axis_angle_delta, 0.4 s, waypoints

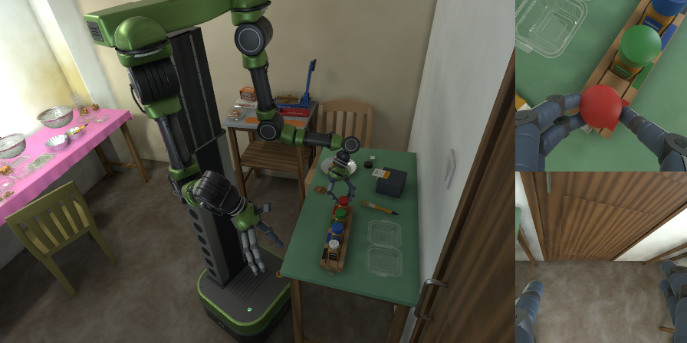R 524 -298 390, 69 -13 -72, 27 -87 41, 126, tips 0 -75 146, 12 74 147, -12 74 147. L 441 270 108, 33 -21 -92, -66 -75 -6, 34, tips 0 26 144, 12 -28 147, -12 -22 145. Base. Camera 918 -688 1091, -56 56 -61, 76 64 -11

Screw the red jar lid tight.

right position: 0.0 -0.1 -0.1; rotation: 0.94 0.28 -0.17 0.1; index: 0.0 0.0 0.0; middle: 0.0 0.0 0.0
left position: 0.2 -0.2 0.0; rotation: 0.18 0.14 -0.97 3.4; gripper: 1.8; thumb: 0.0 -1.5 -0.5; index: 0.0 1.6 -0.4; middle: 0.0 0.6 -0.1
base: 0.0 0.0 -0.1
